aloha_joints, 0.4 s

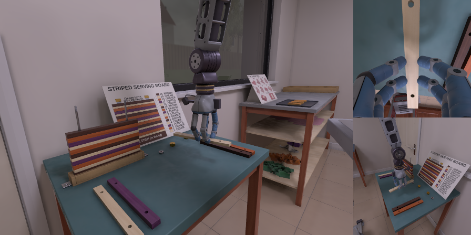R joints 28 42 123 0 15 69, 583 -210 926, 0 0 -100, -11 -99 0, 16, tips 19 -16 146, 18 16 145, -18 16 145, -18 -16 146. Torso joints 558. Base. Camera 385 331 1132, 48 -85 -23, -87 -49 -4
[0.485, 0.728, 2.145, 0.000, 0.270, 1.200, 0.13, 0.019, -0.016, 0.146, 0.018, 0.016, 0.145, -0.018, 0.016, 0.145, -0.018, -0.016, 0.146, 0.558, 0.000, 0.000, 0.000]

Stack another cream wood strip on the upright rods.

[0.331, 0.618, 2.038, 0.005, 0.492, 0.898, 0.01, 0.019, 0.000, 0.138, 0.018, -0.008, 0.135, -0.018, -0.008, 0.135, -0.018, 0.008, 0.134, 0.558, 0.000, 0.000, 0.000]
